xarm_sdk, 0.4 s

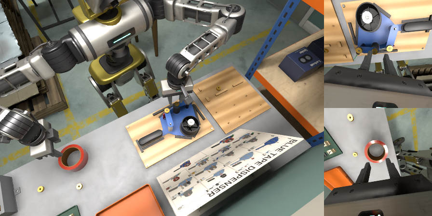R 264 -406 1005, 0 0 -100, -96 29 0, 44. L 369 51 983, 0 -2 -100, -46 -89 1, 33. Base. Camera 653 -209 1659, -38 26 -89, 61 79 -3
right.set_servo_cartesian([264.3, -405.5, 1004.9, -179.9, 0.0, -106.8])
right.set_gripper_position(341)
left.set_servo_cartesian([369.0, 51.0, 983.1, 179.3, -0.6, -27.5])
left.set_gripper_position(253)
base.move(0.0, 0.0, 0.0)

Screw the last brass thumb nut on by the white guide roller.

right.set_servo_cartesian([264.2, -405.6, 1004.6, -179.9, -0.1, -106.7])
left.set_servo_cartesian([377.8, 123.0, 985.1, 179.4, -0.3, 17.8])
